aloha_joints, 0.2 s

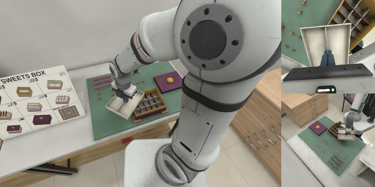R joints -36 6 131 1 42 67, 349 214 122, 0 1 -100, -52 -85 -1, 2. Torso joints 449. Camera -3 148 651, 59 -2 -80, -3 -100 0
[-0.630, 0.106, 2.294, 0.015, 0.733, 1.167, 0.01, 0.449]

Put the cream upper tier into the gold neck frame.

[-0.509, 0.084, 2.341, 0.003, 0.712, 1.334, 0.00, 0.449]
